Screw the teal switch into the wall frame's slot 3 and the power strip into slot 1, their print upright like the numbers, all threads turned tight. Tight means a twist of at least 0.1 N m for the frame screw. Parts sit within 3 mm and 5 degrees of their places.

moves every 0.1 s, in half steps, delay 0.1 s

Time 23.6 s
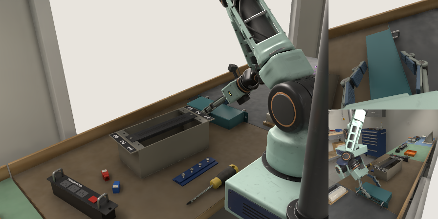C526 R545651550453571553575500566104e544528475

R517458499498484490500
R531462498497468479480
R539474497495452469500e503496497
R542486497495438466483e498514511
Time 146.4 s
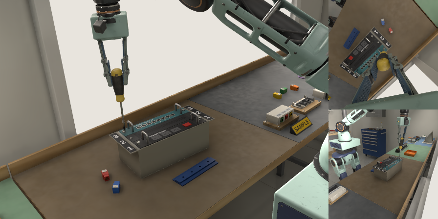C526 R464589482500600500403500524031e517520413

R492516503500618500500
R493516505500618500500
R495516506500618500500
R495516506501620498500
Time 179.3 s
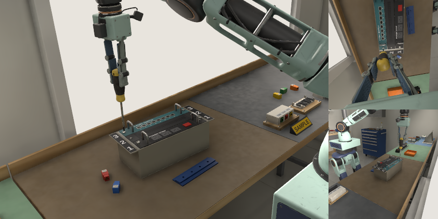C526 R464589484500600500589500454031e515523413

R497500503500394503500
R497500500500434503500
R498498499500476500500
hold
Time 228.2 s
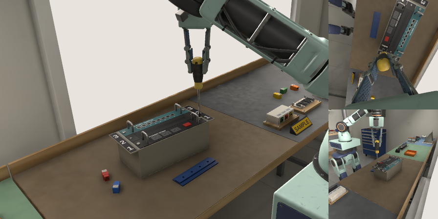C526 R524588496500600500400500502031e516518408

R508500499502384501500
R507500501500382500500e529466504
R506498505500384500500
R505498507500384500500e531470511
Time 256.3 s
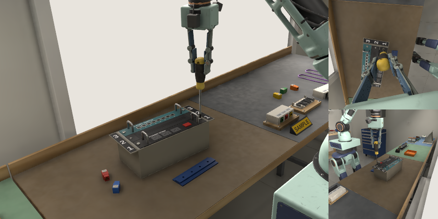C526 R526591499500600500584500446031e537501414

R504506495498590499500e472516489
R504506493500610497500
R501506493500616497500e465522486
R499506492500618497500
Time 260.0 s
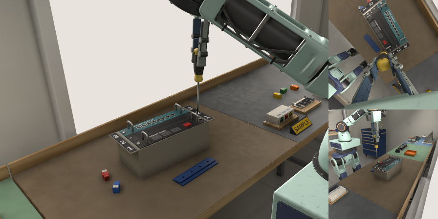C526 R526579481485598490468505594031e517513401

R518498375483482523500
R518502375483482523500e530454438
R518518381482482524500e528464453
R515542394483482525500e526470473
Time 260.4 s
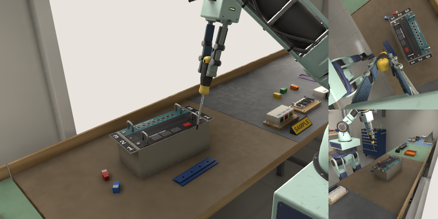C526 R529579457471593478456507589031e524503387

R509578431485484527500e517486520
R505608467486484525500e504510575
R502622491488484526500e492534610
R500620500491486526500e486556620
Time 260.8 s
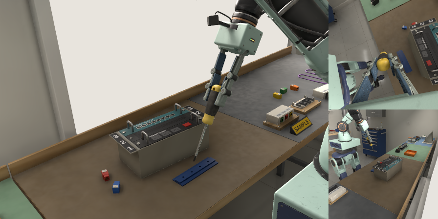C526 R530598444457583464443507582031e526504401

R501616498491488526500e486570620
R500604500493490523500e491576606
R500580500497494513500
R502554501
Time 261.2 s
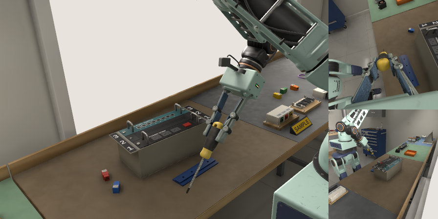C526 R530622444446571454436501577031e524520423

R506542502
R512542508
R520542517e501538535
R527546524e503546539
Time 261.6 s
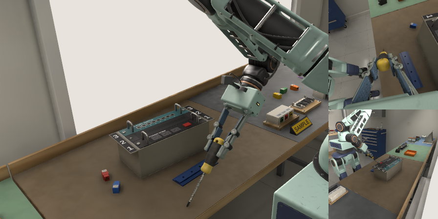C526 R532632445446570454435500576031e524527430

R527550524e506546539
R526552522e508544536
R523554520504502498500e507544532
R520554517
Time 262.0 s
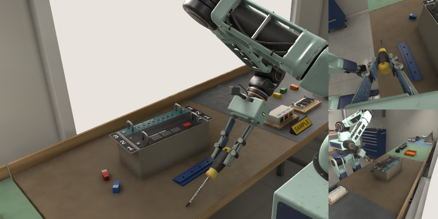C526 R538643450446570453435500576031e526538440

R514550515
R511546512
R508536507504500495500
R505524504
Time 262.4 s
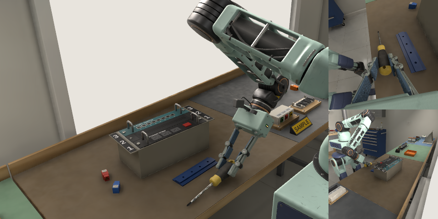C526 R541653453445570454436500577032e528545445

R502512501
R502506501501500498511
hold
hold
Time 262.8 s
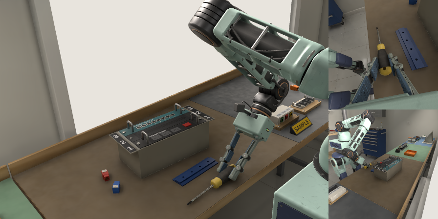C526 R541656453446570454436500577038e528546446

hold
hold
R500500500
hold
hold
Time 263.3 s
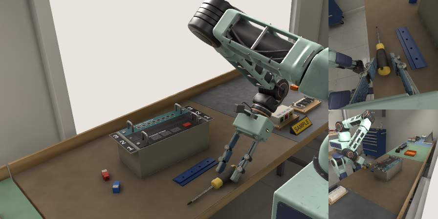C526 R541656453446571455436500577043e528546445

R500484500e495494493
R500466500e495480488
R500442500e497458482
R500422500500500500507e501442474
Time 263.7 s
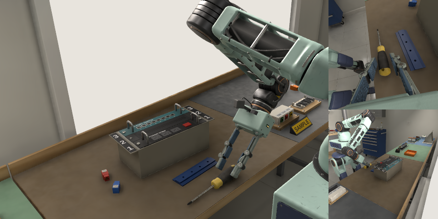C526 R541646453446571455436500577043e527541443

R500404500e505430467
R500392500499500502510e506424460
R500390500e508426457
R500390500497498500505e521418455
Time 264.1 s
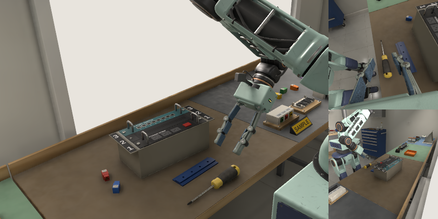C526 R541623453446571455436499577057e528525434

R500398500e531418458
R500408500e544418461
R500432500e539438470
R500456500e521466479
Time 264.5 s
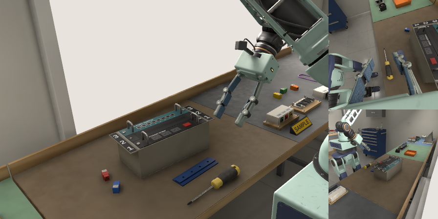C526 R541606453446571455436500577060e536508425

R499480502
R499494502500500500500
hold
hold
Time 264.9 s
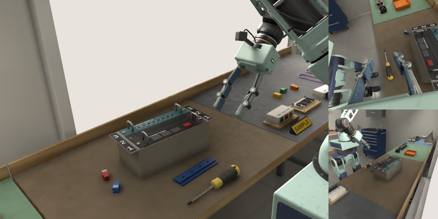C526 R541604453446571455436500577060e537506423

hold
hold
hold
hold
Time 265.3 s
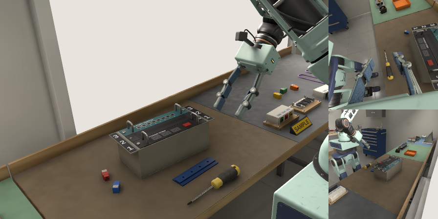C526 R541604453446571455436500577060e537506424

hold
hold
hold
hold
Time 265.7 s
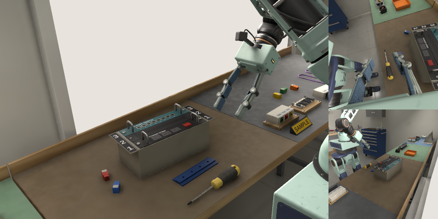C526 R541604453446571455436500577060e537506424

done
